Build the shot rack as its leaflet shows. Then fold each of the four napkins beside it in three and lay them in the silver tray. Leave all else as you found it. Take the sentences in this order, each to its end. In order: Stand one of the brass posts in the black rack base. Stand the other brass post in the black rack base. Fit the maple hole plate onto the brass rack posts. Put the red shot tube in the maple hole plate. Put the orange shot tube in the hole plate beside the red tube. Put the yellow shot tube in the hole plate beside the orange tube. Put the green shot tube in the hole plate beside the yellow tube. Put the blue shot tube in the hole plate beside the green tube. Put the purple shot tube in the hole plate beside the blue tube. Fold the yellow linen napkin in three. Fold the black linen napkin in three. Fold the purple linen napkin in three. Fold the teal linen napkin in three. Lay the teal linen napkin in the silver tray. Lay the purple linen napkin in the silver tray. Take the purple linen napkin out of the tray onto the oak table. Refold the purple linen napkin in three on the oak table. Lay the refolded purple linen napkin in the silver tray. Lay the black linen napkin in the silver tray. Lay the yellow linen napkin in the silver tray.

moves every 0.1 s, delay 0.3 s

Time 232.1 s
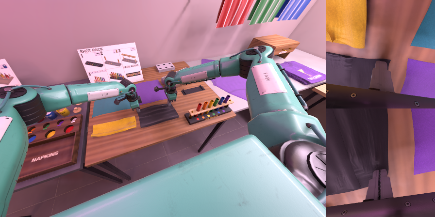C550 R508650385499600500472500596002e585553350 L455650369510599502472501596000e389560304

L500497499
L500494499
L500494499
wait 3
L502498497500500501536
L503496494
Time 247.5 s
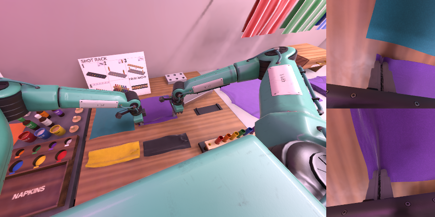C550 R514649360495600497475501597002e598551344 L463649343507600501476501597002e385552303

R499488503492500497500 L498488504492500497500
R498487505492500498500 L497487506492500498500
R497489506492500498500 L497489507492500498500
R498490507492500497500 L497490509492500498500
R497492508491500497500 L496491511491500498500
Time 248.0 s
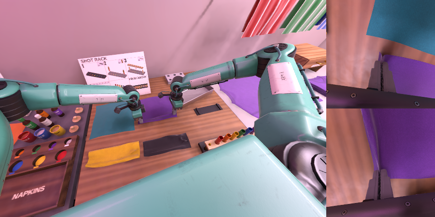C550 R514644361498599486476513596002e596549345 L462645344510599489476513596002e385553302

R497494509491500497500 L496494511491500498500
R497495510492500498500 L496496512492500497500
R497497510492499498500 L495497513492500498500
R497499510492499497500 L495499512492500498500
R497501510492500497500 L496501512492500498500
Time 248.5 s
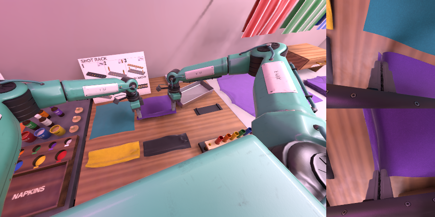C550 R513640365502595470477530593002e590550347 L461640350514595473477529593002e388556304

R497503509492500498500 L495503512492500498500
R497504508492500498500 L496505511492500498500
R497506508492500497500e476511507 L496506511492500498500
R497506507493500497500e477509506 L496507509493500498500
R498506505494500498500 L497506506494500499500
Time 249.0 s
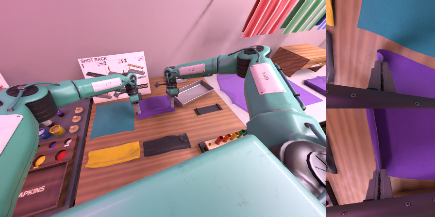C550 R512640371506589455478545587002e582553351 L459640357518589458478545587002e396562307

R499505502496500499500 L498505502496500499500
R500503501497500499500 L499502501497500499500
hold
L499500498
hold
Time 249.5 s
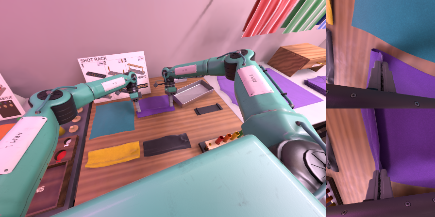C550 R511643375508583444480556580002e573558353 L458643362521583448480556580002e406569310

hold
hold
hold
R500498498502500501540 L499498499502500501540
R499497498505500501540 L499497499505500501540
R499495499508500502536 L500495498508500502540
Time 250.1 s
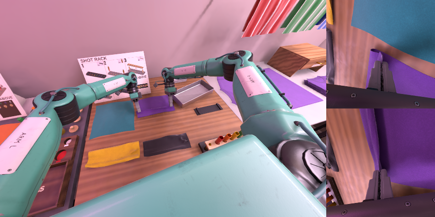C550 R511643375509582443480557579002e572558353 L458644362521582446480557580002e408570310

R499494499510500503500 L500494498510500503500e486484496
R500493498512500503500 L500493498512500503500
R500494498512500503500 L499494498511500503500
R499495499509500502500 L499495499509500502500
R499496499506500502500 L500496500506500501500
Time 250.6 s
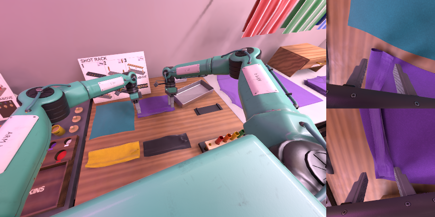C550 R511642375506588452479548585050e577555352 L458643362518588456478548585050e402565309

L499498499503500501500
hold
hold
hold
hold
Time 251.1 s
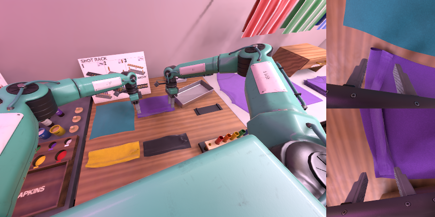C550 R510641375503594466477534591050e583551350 L458641362515594469477534591050e396560307

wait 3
R500499499503500500500 L499499498503500500500
R499499498506500501500 L499499498506500501500
R499499498510500503500 L499499499510500503500
R499500498513500504500 L499500499513500504500
R499500497515500504500 L500500499515500504500
R499500497516500504500 L500500499516500504500
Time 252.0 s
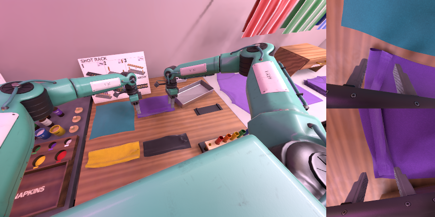C550 R510641375502596471476528593050e584551350 L458641362514596475476528593050e394558307

R499500498516500504500e511493495 L499500499516500504500
R498500498516501505500 L499500499516500504500
R498501498516500505500 L499501499516500504500e499483498
R499501498516500504500 L499502499516500504500
R499504499515500504500 L500504500515500504500
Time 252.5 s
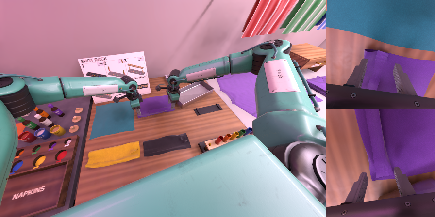C550 R510642375495600500475499597050e592547347 L457642362506600503476499597050e389551304

R498508499512500504500e503504499 L499507499512500504500
R498508499508500502500 L499508500508500502500
R499506500505500501500 L500506500505500501500
L499503499
R500500499
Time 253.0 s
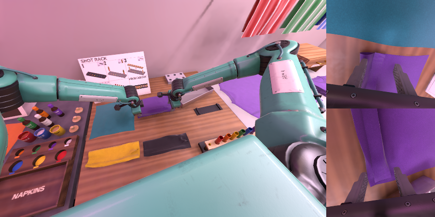C550 R509644375488596526476472593050e596546345 L457644363500596529477472593050e389543304

hold
hold
R500496498
R501494498
R501492499
R499492500
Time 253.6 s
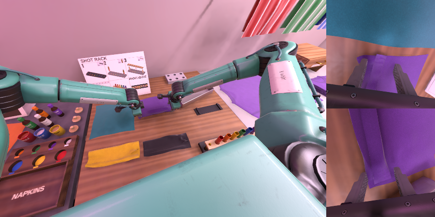C550 R509645375487595528476469592050e596548345 L457646363499595532477469592050e389544304

R498495502
R498499503
R499502502
R499505500
R499506499
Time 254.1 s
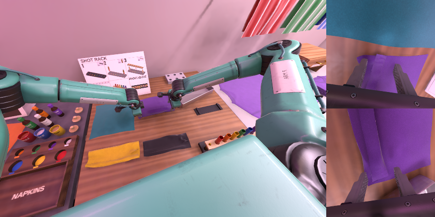C550 R509642376487595529476469592050e597546344 L457646363499595532477469592050e389544304

R500505499
R500502499
hold
hold
R499499501 L499500500
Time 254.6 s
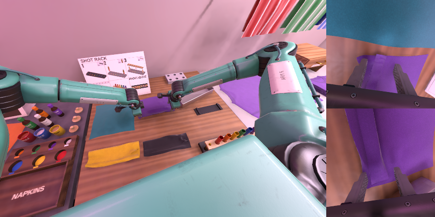C550 R509645376487595528476469592050e596548345 L457646363499595532477469592050e389544304

R498499503 L498500503
R497499507 L498499506
R496497509 L497498508
R496494509 L497496508
R497491509e495494502 L497494508
R497492509498500499500e493494503 L497493509499500499500
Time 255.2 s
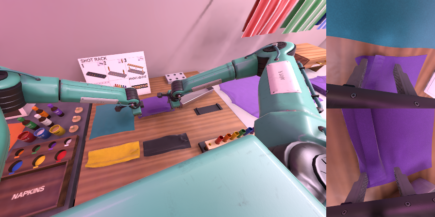C550 R509645378487595528476469592050e595548345 L457646365499595532477469592050e390544304

R497494510496500499500e490497504 L497495508498500499500
R496497511496500499500e490498504 L496497509497500499500
R496498511495500499500 L497499509495500499500
R497500510494500498500 L497501508494500499500
R497502509494500498500 L497502508494500498500
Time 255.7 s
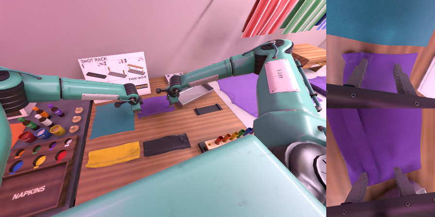C550 R507643384488596525476473593050e592546346 L455644370500595530476471593050e390545304

R496503510495500498500 L496502508494500498500
R496503510495500498500 L496503508494500498500
R496504509495500499500 L497503507495500498500
R497504508496500499500 L498502507495500499500
R497502506497500499500 L498502505496500499500
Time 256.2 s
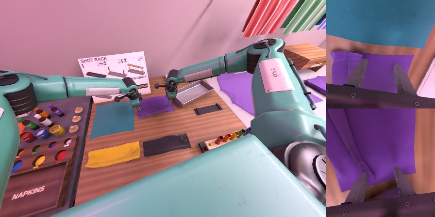C550 R506644390491598515476483596050e587547348 L454645375502598519476482595050e392550305

R498501503498500499500 L498501503498500499500
R499500501
R499499499500500500500 L500499499500500500500
hold
hold
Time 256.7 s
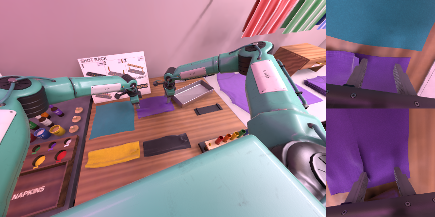C550 R504646394493599508475491596050e582550350 L453647379505599511476491596050e394554307

R500497500499500500485 L499497500499500500485
R500495501 L499495501
R499493503498500499500 L499493502498500499500
R498492505497500499500 L498493504497500499500
R498494507497500499500 L497495507497500499500
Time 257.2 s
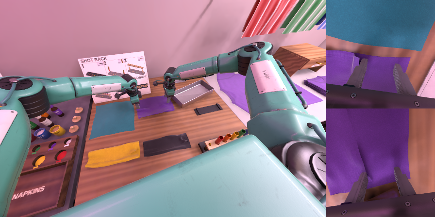C550 R504646395493600507475492597045e582550350 L453646379505599510476492597040e395555307

R499497509497500499500 L498497509497500499500
R501500511497500499500 L498499510498500499500
R501501510498500499500 L498501509498500500500
R500504508 L498504507498500500500
R499507506499500500500 L498507504
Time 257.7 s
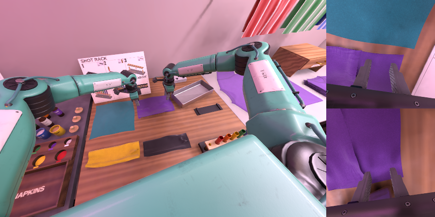C550 R504643398494600501475497597035e579550351 L452644383506600505475497597035e398556308

R499509503499500500500 L499509502499500499500
R500509500 L500509500
R500507498 L500507499
R500504499 L499504499
hold
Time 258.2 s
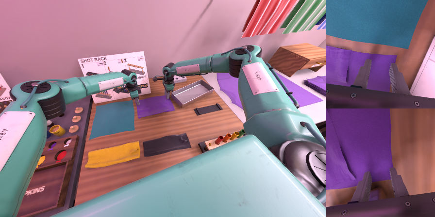C550 R504647403495600498475501597035e576554352 L452647387507600501475501597035e402561310

hold
L499501499
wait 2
R500501499500500500496 L499501499500500500496
hold
R500501498499500499496 L499501498500500500496
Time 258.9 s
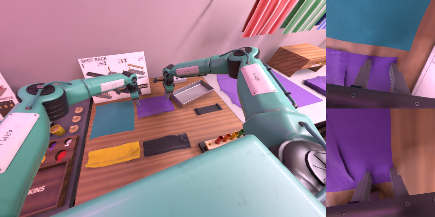C550 R504648403495600499475500597035e575555353 L452650387507600501476501597035e403563310

L499501498500500500496
R500501498500500500496 L499501498500500500496
Re496500501 L499501499500500500496
R500501498500500500496 L499501499500500500496
L499501499500500500496
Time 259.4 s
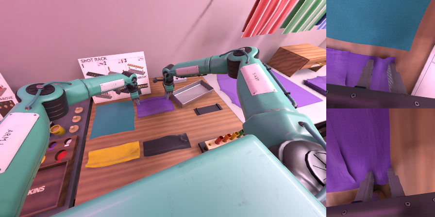C550 R504648403495600498475500597023e575555353 L452650387507600501476501597026e403563310

R500501499499500500496 L500501498500500500496
L500501498500500500496
R500501499500500500496 L499501498500500500496
L499501499500500500496
R500501498500500499497 L499501499500500500496
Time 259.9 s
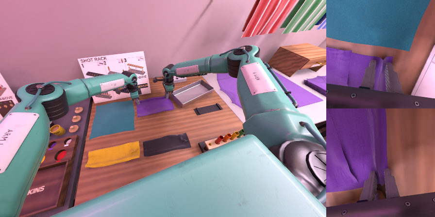C550 R504648403495600498475501597015e575554353 L452649387507600501476501597015e403562310

L499501499500500500497
R500501499500500500497
L500501498501500500497
hold
hold
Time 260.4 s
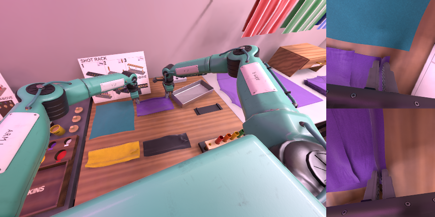C550 R504648403495600498475500597002e574554353 L452649387507600501476501597007e403562310

hold
L499501498500500500497
hold
hold
R501499498501500500500 L499499499501500500505
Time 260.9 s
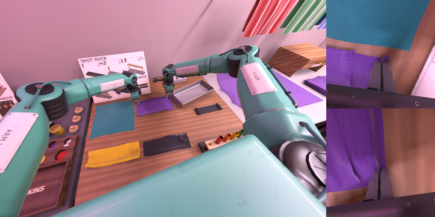C550 R504648403495600498475500597002e575554353 L452649387507600502476500597002e403562310

R501497498503500500500 L499497498502500500500e500494500
R500493498504500501500 L500493497504500501500e497489499
R500489497506500502500 L500488496506500502500e493489498
R501486495507500502500 L501486494507500502500
R501484493508500502500 L501485493508500502500
R501486492509500502500 L501486492509500502500
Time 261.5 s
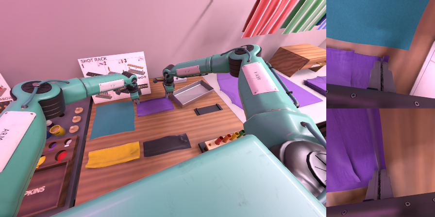C550 R504648403494600502475497597002e576553352 L452649387506600505476497597002e402560309

R502488491509500502500 L502487490509500502500
R502489489508500503500 L503489489509500502500
R503491488508500503500 L503490488508500502500
R504493487509500502500 L503492486508500502500
R503494487509500502500 L503494486508500502500
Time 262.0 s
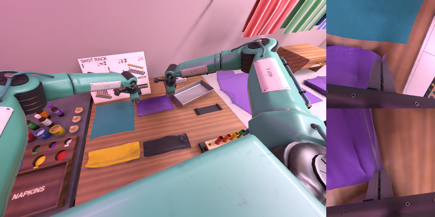C550 R505641400491598515476483595002e584546349 L453642384503598519476482595002e395550307

R503496486508500502500 L504496485509500502500
R503498486508500502500e514507495 L503498485509500503500
R503501486509500502500e515515495 L503500485509500503500e501492499
R504503487509500502500 L504503486508500502500e502495500
R503504487509501502500 L503505486508500502500
